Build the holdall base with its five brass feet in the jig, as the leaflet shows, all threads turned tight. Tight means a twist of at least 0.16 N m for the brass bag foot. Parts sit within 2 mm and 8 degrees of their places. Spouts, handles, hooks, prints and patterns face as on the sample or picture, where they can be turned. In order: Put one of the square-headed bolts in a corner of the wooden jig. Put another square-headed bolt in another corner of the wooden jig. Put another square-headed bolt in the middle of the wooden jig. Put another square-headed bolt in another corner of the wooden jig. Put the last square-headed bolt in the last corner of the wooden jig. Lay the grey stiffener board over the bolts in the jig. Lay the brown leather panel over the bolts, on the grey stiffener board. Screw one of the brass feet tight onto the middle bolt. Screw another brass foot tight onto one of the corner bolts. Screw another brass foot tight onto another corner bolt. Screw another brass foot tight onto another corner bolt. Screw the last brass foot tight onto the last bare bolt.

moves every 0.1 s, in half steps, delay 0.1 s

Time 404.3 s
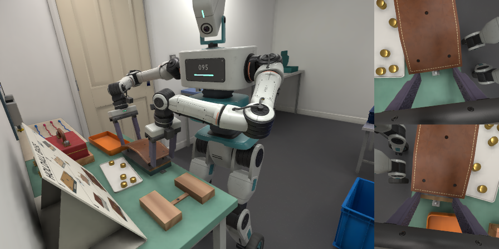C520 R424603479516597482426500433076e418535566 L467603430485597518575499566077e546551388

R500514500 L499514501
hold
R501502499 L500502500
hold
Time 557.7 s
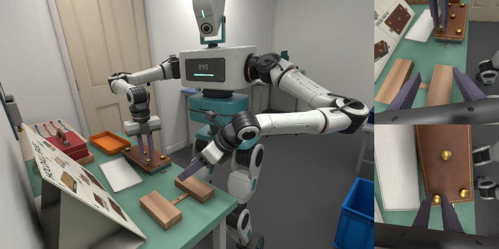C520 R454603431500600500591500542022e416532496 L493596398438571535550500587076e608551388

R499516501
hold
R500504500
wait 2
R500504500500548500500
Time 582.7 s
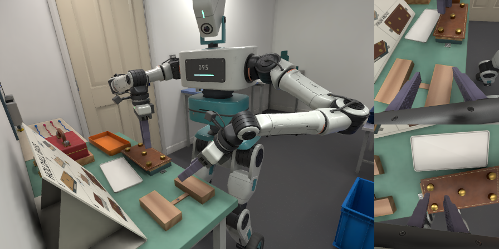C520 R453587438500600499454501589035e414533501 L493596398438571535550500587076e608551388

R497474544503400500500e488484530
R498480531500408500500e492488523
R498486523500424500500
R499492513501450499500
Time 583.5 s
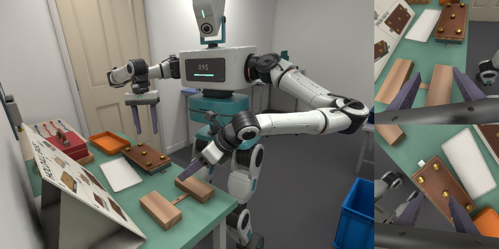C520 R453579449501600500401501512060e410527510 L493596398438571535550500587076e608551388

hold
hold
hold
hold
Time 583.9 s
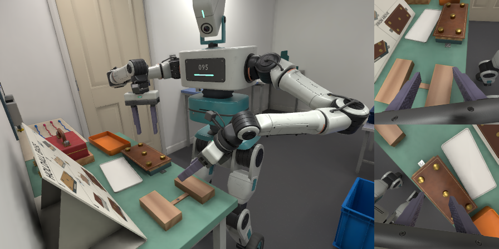C520 R453579449501600500401501512060e410527510 L493596398438571535550500587076e609551388

hold
hold
hold
hold
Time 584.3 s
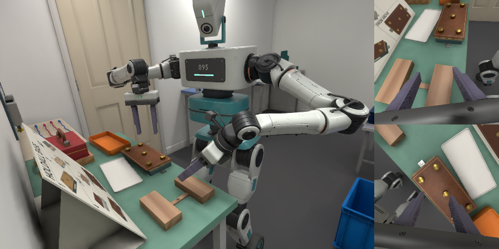C520 R453579449501600500401501512060e410527510 L493596398438571535550500587076e609551388

done
